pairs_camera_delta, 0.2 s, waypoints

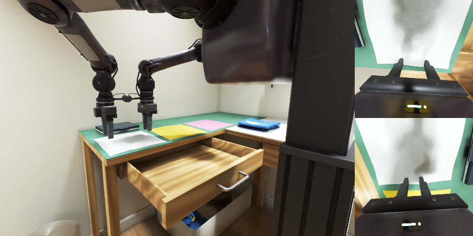R -147 47 799, 0 99 17, -64 -13 76, 28. L -290 67 681, 0 98 17, 64 13 -76, 56. Base. Camera 1031, 0 -99 -17

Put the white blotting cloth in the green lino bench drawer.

R: position x=-1 y=+0 z=+0 rotation rx=+0.1 ry=+0.0 rz=+0.1 | L: position x=+0 y=+0 z=+0 | base forward=+0 left=+0 turn_left=+0.0
